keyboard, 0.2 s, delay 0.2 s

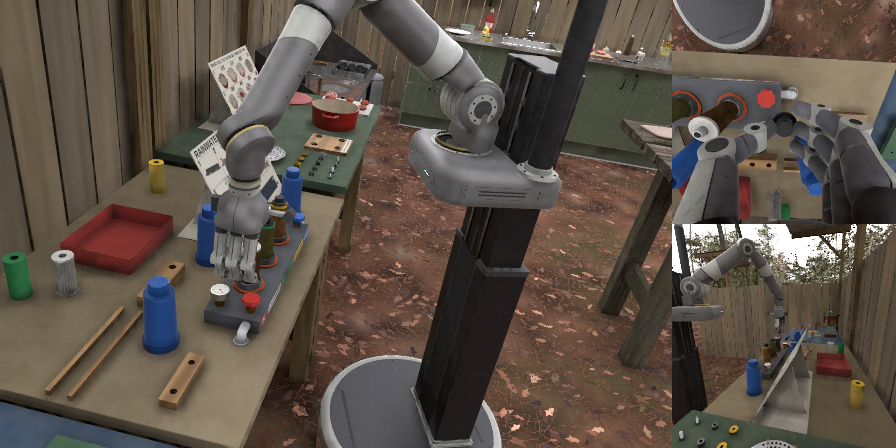R -119 630 923, 1 100 1, -19 1 -98, 21, tips 0 -22 175, 30 19 177, 0 22 178, -30 19 177. Base. Camera 813, 6 48 87, 99 -12 0

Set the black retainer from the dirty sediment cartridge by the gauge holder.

> a1 f27 s37 x15
